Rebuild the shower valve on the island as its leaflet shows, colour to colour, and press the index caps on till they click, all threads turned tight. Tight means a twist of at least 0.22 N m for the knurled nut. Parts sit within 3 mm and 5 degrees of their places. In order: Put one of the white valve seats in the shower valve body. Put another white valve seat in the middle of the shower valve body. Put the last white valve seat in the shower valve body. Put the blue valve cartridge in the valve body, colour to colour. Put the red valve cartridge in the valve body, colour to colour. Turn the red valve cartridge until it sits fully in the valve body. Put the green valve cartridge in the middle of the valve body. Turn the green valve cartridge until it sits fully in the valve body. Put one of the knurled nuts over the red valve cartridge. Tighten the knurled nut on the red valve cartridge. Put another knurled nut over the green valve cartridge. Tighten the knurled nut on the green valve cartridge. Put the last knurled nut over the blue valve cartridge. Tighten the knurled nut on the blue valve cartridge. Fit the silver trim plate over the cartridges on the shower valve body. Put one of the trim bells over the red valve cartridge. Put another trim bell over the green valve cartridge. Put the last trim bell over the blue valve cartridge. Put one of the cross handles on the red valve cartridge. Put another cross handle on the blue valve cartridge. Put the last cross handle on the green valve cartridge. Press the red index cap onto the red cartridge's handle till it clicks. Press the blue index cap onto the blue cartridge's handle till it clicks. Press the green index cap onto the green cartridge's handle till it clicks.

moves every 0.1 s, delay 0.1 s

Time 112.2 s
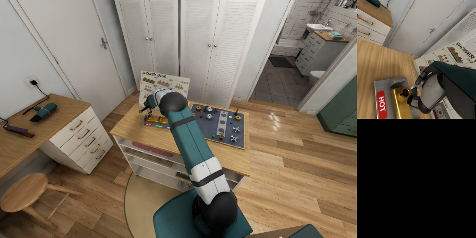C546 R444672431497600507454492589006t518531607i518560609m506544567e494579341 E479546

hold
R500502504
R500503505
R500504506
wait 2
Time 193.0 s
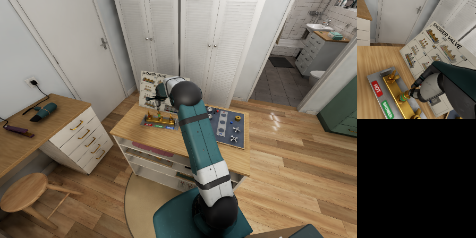C546 R463657426489599490481507598000t515536624i516554626m506544568e505565335 E479546

hold
hold
hold
hold
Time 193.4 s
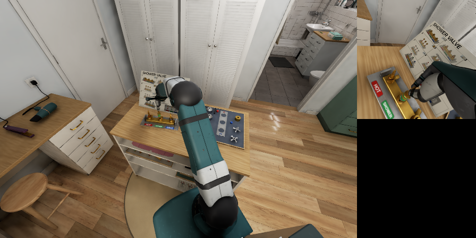C546 R463657426489599490481507598000t515536624i516554626m506544568e505565335 E479546

R501501502
R502501502
R502501502
hold
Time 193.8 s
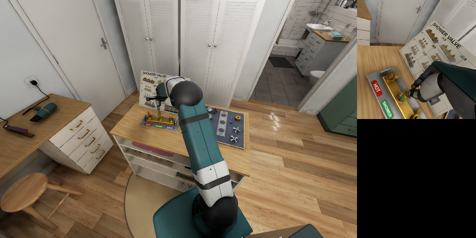C546 R464657426489599491481507598000t515536624i516554626m506544568e505565335 E479546

hold
hold
hold
hold
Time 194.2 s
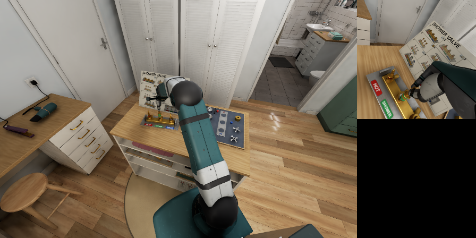C546 R464657426489599491481507598000t515536624i516554626m506544568e505565335 E479546

hold
hold
hold
R500508502505499501500
R500515501510499503500
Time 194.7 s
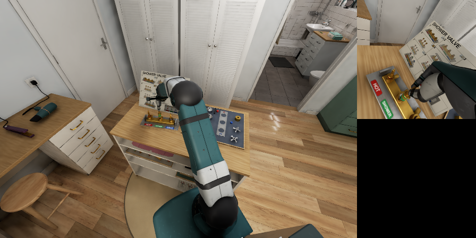C546 R464658426489599492481506598000t515536624i516554626m506544568e505564335 E479546

R500516500510499503500
R500513501507499502500
R500512502504499501500
R499512502
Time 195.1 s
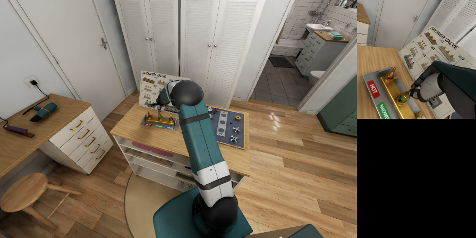C546 R464664426486599505479492598000t515536624i516554626m506544568e505564335 E479546

R499508502500500500500
hold
hold
hold
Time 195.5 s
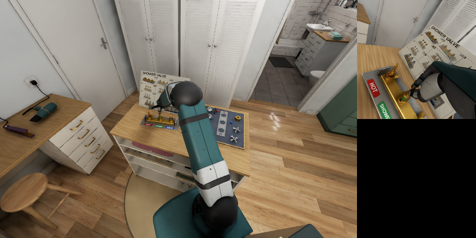C546 R464666426486599505479492598000t515536624i516554626m506544568e505565336 E479546

hold
R500502503491510505500
R501502504484520510500
R502503503488523514500
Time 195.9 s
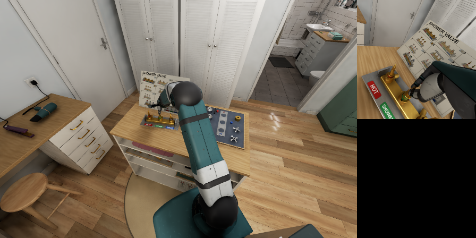C546 R464666426478597496494503600000t515536624i516554626m506544568e505566337 E479546

R503503501496523516500
R503503499502522518500
R502504499505521520500
R502504499506520521500
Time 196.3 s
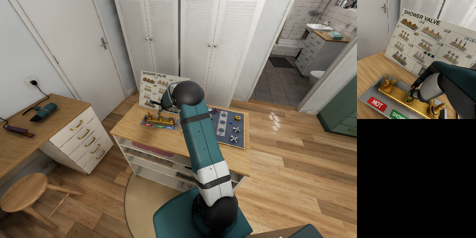C546 R465666426449585510529506596000t515536624i516554626m506544568e506565336 E479546

R502505498507517520500
R501504499505510513500
hold
hold
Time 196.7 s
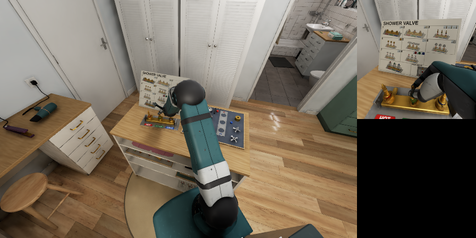C546 R465667426438576521540507592000t515536624i516554626m506544568e507564336 E479546

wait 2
R499503502t501503499i500497499
Rt500501500i500501500
Rt500498500i500502500
R498501502499499498500t500496500i500504500
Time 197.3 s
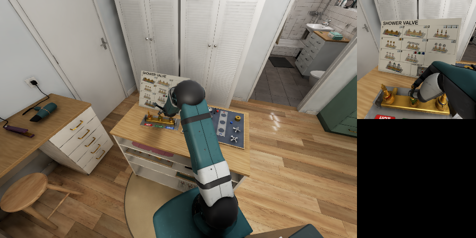C546 R465667426438576521539507592000t515535625i516555626m506544568e507564336 E479546

R497500503496492490500t500489500i499513499m500500502
R496500504493485481500t500489500
R495500505493480478500t500496500i499508499m500499503
R494500505495477478500m500499503
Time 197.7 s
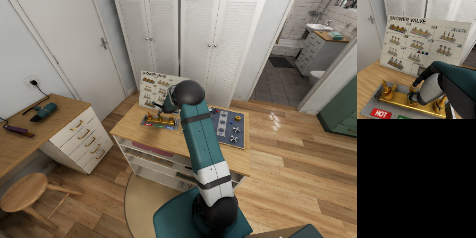C546 R465667426455589504522507597015t515525625i515567625m506543571e506565336 E479546

R494500504497476479500m500500502
R495500504498475481500m500500502
R495501503500474482500m500501502
R494501503502474483500
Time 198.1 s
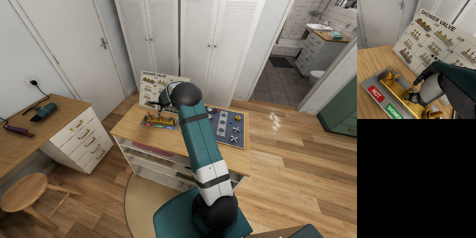C546 R464667426482598491491507599013t515527625i515567625m506543573e504568338 E479546

R494501502504473484500i500499500
R495502502505473484500
R495502501507473485500
R495502500509473486500
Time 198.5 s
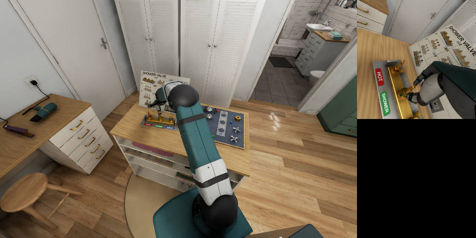C546 R463667426512599499450507586013t515527625i515566625m506544574e502570338 E479546

R496502500510474486500
R496503499512475487500
R497503499514475487500
R498504498516476487500
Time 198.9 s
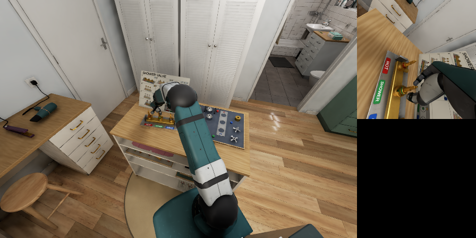C546 R463667426526594521424507565013t515527625i515566625m506544574e501568336 E479546

R498504498518478488500
R499504498519480489500
R500503500512488493500
hold
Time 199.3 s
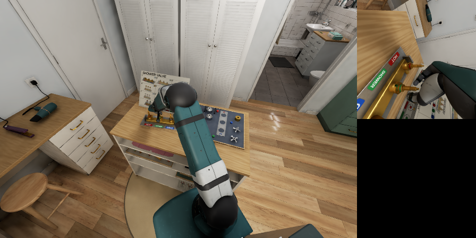C546 R463668425530580553409507540013t515527625i515566625m506544574e500565334 E479546

hold
hold
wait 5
Rt500506500i500496500
hold
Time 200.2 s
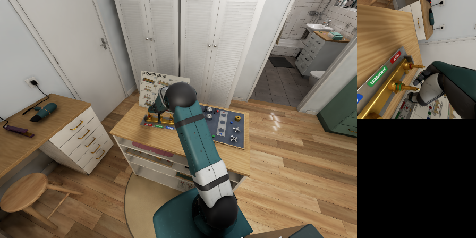C546 R463667426530579554408507540013t515527625i515566625m506544574e500565334 E479546

Ri500496500
Rt500505500i500495500
Rt500505500
Rt500505500i500495500
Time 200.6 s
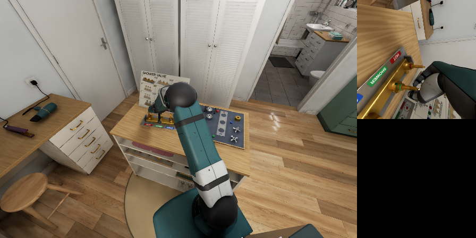C546 R463667426530579554408507540002t515535625i516560625m506544574e500565334 E479546

Rt500505500i501495500
Rt500505500i501495500
R499502502t500501500i500497500
Rt500505498i500496498m500500499
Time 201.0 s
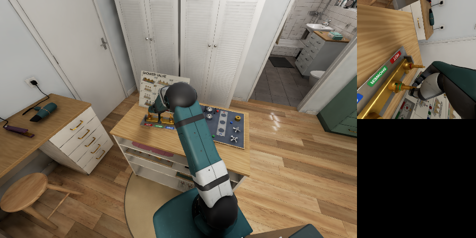C546 R463667426530579554408507540000t515538625i516557626m506544574e500565334 E479546

R500502503495504503500m500500497
R500500505487512507500t501508498i501494499
R500499507482519510500i501494499m500500497
R501499507482522512500m500500497
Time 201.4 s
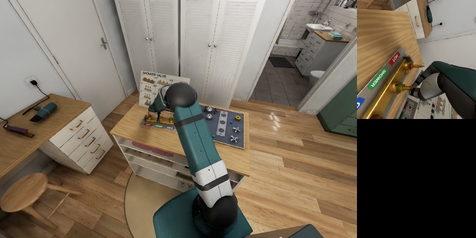C546 R462667426530587540413507550000t515538625i516557626m506544572e501567335 E479546

R502500506484523512500
R502500506486524513500
R502501505488525513500
R502501504490526513500
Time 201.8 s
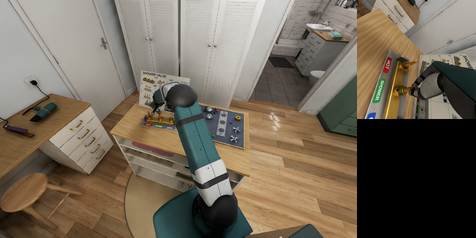C546 R463667426521597509435507576000t515539625i516556626m506544569e501569338 E479546

R503501504492526514500
R504501504493526514500
R503501503494526515500
R503501503496526516500
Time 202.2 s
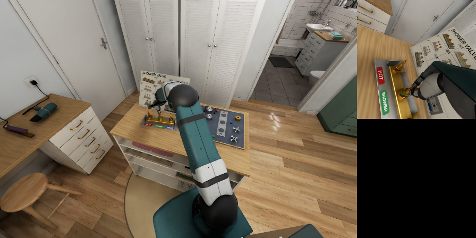C546 R464667426499600492468507594000t515539625i516556626m506544569e503569338 E479546

R503501502497525516500
R504502501499525517500
R504502501501525518500
R504502500502524519500
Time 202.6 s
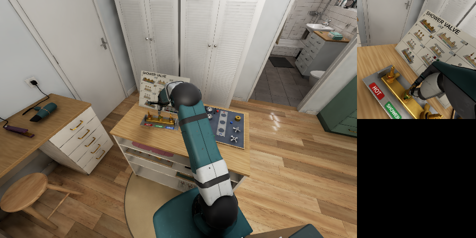C546 R464667426471596495504507600000t515539625i516556626m506544569e505566337 E479546

R502502500502517515500
R500502501501508507500
hold
R499502502500500500500
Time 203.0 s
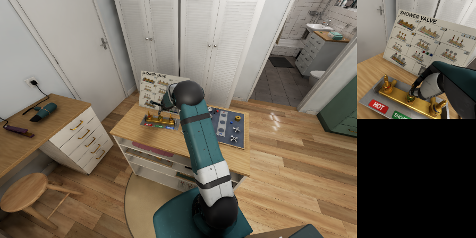C546 R465667426455589504523507597000t515539625i516556626m506544569e506565336 E479546

hold
hold
hold
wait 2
Rt503506498m500500499
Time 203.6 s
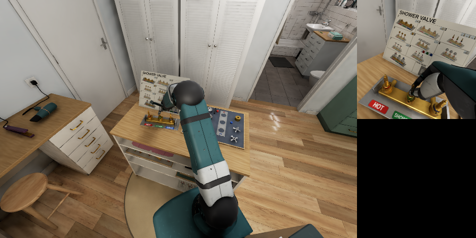C546 R465667426455589504523507597000t515539625i516556626m506544569e506565336 E479546

hold
hold
R500505501
R500508501
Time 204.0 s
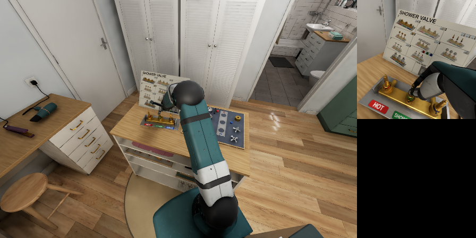C546 R465667426455589504523507597000t516538625i516556626m506544568e506565336 E479546

R499507502
R499503502
hold
hold
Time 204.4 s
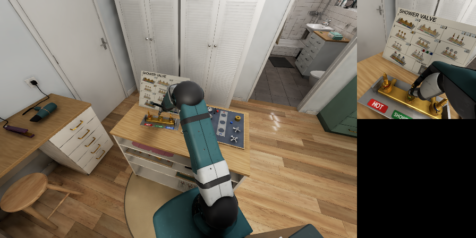C546 R465669426455589504523507597000t516538625i516556626m506544568e506566337 E479546

Rt500506498
hold
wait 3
R499503502t500503499i500497499
Rt501500500i500499500
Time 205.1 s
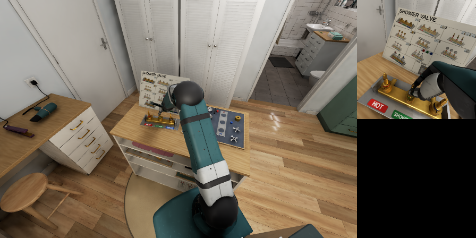C546 R465669426455589504523507597000t516538625i516556626m506544568e506566337 E479546

Rt500498500i500502500
R498502502t500496500i500504500
R498500503499499499500t499490499i499510499m500500502
R498499505499497497500t499490499i499511499m500499503
R498498506499496496500t499493500i499507500m500499503
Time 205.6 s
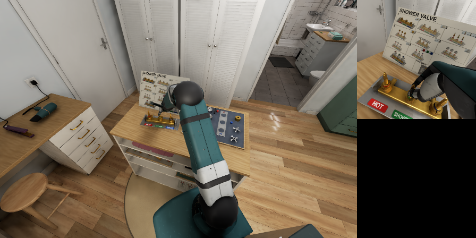C546 R465668426456590503522507597007t515531625i516562626m506544569e506566337 E479546

R498499506499496496500t500498500m500500503
hold
R499501503i500499500m500500502
Rm500500502
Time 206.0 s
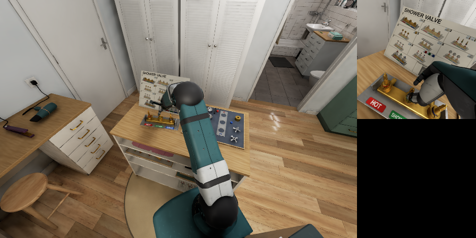C546 R465667427460591501518507598013t515527624i515567626m507543573e506566337 E479546

R499501502
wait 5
R499493502
R499484502
R499480502
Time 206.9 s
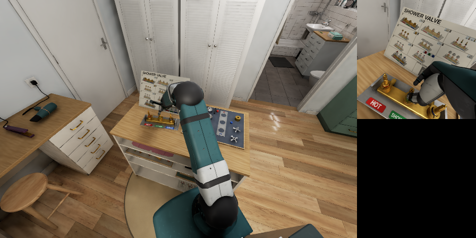C546 R465665427460591501518507598013t515527624i515567626m507543574e506565336 E479546

R499481502
R498489502
hold
hold
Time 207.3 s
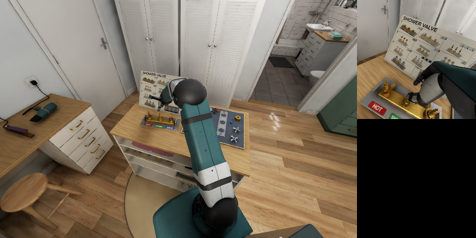C546 R465658427460591501518507598013t515527624i515567626m507543574e507562334 E479546

R499502502
hold
Rt500496501i500505501m499500504
Rt500484502i501517502m498505523
Rt500471501i504529501m497528544
Rt500469499i506531498m501552544
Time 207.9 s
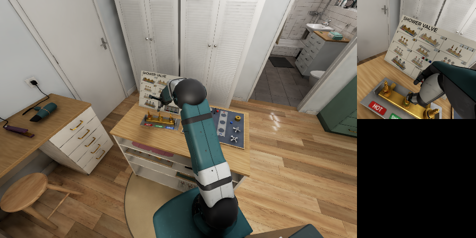C546 R465658427460591501518507598028t515518626i516578628m504544589e507562334 E479546

Rt500475497i504520497m502552527
Ri505510497m501536508
Rm501519500
Rm500509499
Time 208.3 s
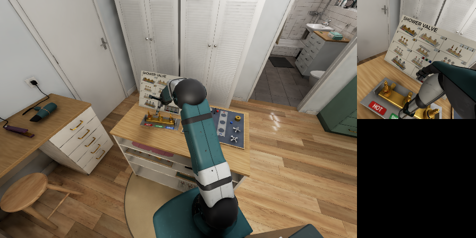C546 R465658427460591501518507598096t515489623i522604625m506600626e507562334 E479546

hold
Ri500501500
hold
R499500502t500510501i500492501m500494500
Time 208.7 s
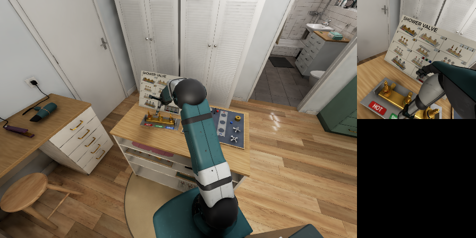C546 R465658427460591501518507598096t515488623i524606624m506606625e507562334 E479546

R502491502500500499500t500516501i500488501m500488500
R509483503500500498500t500515501i500486501m500488500
R528489505501499495500t500512500i500488500m500488500
R547501508501499492500t500506500i500488500m500488500
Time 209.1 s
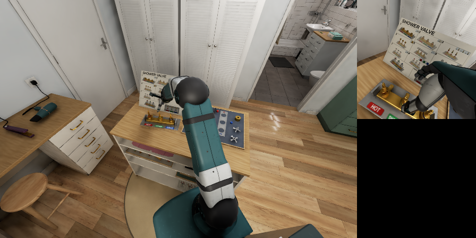C546 R474653428464593501517505598069t515506624i524588626m506591625e510559332 E479546

R556507510501499491500t500507500i500490500m500488500
R559509511501498490500t500506500i500496500m500495500
R559509515501498490500t500501500i501500500
R557510521500499490500t500504500i500498500m500499500
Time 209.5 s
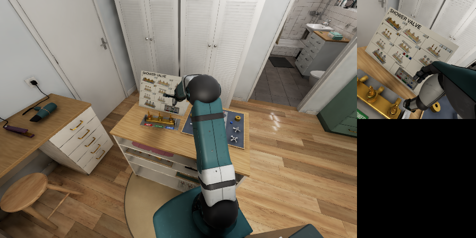C546 R501657434477597502515501599057t515511624i524582626m506584625e519559334 E479546

R555510528500499490500t500501500i500499500m500497500
R553510533500498490500t500503500i500498500m500498500
R550509536500498491500t500499500m501500500
R547509539499497491500t499500500m500499500
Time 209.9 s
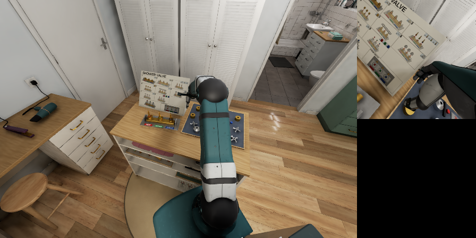C546 R525660447490600501512500599053t515513624i524580626m507582625e528568343 E479546

R544512540499497491500t500499500
R539516537500497492500m500499500
R527520528500498494500
R513520518
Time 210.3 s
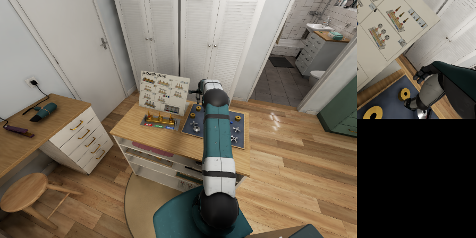C546 R540666459499600499507501600053t515512624i524580626m507581625e534585352 E479546

R503514510
hold
hold
R495501504500500499500
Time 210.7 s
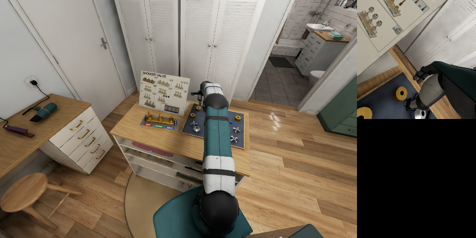C546 R542669460500600500507500600053t515512624i524580626m507581625e535589353 E479546

hold
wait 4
R494502505
R492502506
R492501506
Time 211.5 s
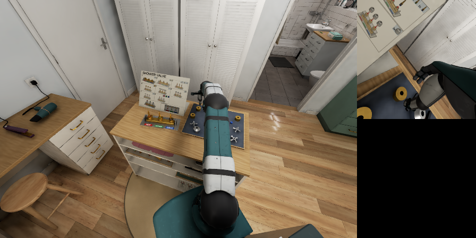C546 R542669461500600499507501600053t515512624i524580626m507581625e535589353 E479546

hold
R495502504
hold
hold
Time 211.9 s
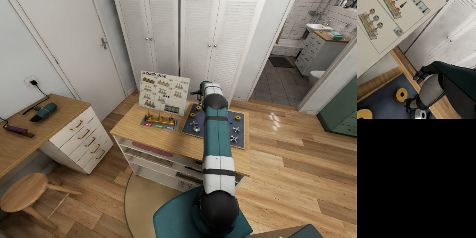C546 R541669461500600500507500600053t515512624i524580626m507581625e535589354 E479546

R495509504
R495520504
R495530504
R495534504
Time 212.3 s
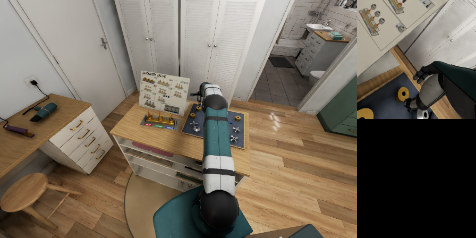C546 R541676461500600499507501600053t515512624i524580626m507581625e535593355 E479546

R495530504
R495522504
R496513504
R496507504
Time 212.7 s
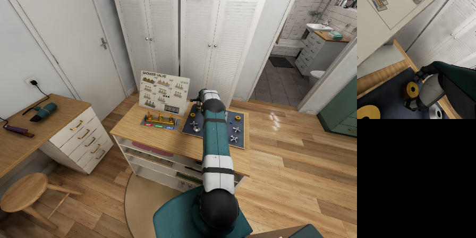C546 R541685461500600499507501600053t515512624i524580626m507581625e535598356 E479546

hold
hold
Rt500505500i500495500m500495500
hold
Rt500505500i500495500m500495500
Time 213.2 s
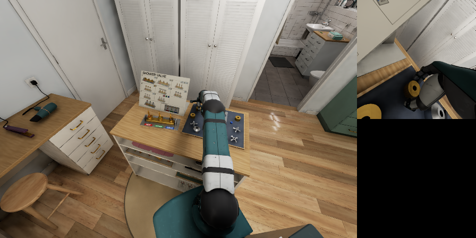C546 R542686461500600499507500600049t515514624i524578626m507578625e535598356 E479546

Rt500504500i500494500m500495500
Rt500504500i500494500m500495500
Rt500504500i500494500m500495500
Rt500504500i500494500m500495500
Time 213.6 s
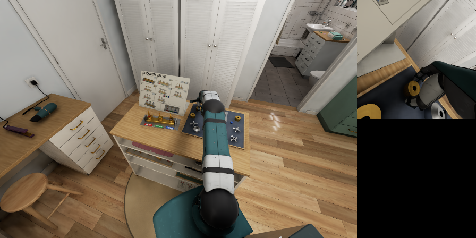C546 R542686461500600500507500600037t515519624i524571626m507572625e535598356 E479546

Rt500499500i500499500m500495500
Rt500502500i499498500m500499500
Rt500508499i499496499m500498499
Rt501512498i499494499m500498499
hold
R495498505t501512498i499493499m499495499
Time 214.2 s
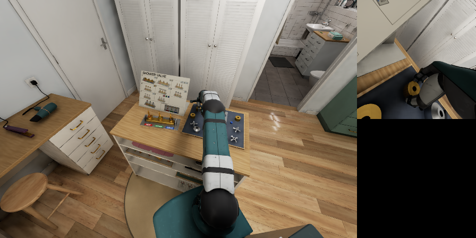C546 R542686461500600500507500600034t515520625i524569626m507569625e535598356 E479546

R495487505i499493498
R495473504
R495457503m500495498
R494445503t501513497i499493498
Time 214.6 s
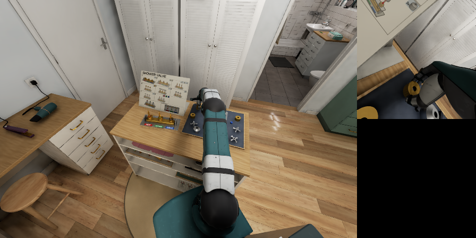C546 R541677461500600500507500600033t515521625i524569626m506569626e535591354 E479546

R490440501500500499500t501515497i499492498m500494498
R481445496499498499500
R465458487499496499500
R451474479499494500500
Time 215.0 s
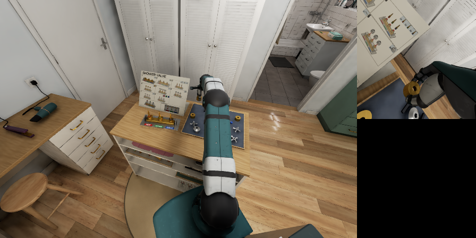C546 R537652458500600500504500600033t515521624i524569625m506569625e532576348 E479546

R443491473499493500500
R439502472499492500500
R437507474500491500500
R435507477500490500500
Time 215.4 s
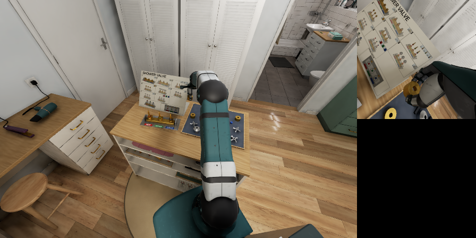C546 R511649444500600500491500600033t515521624i524569625m506569625e523564339 E479546

R434507480499490500500
R434507484499490500500
R433506487499489500500
R432507489499489500500
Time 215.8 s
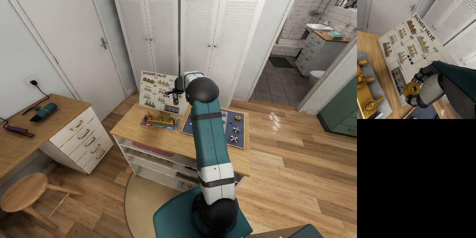C546 R484651436500600499475501597033t515521624i524569625m506569625e513563336 E479546

R432507491500490500500
R432506493500490500500
R435507495500490500500
R441506497500491500500
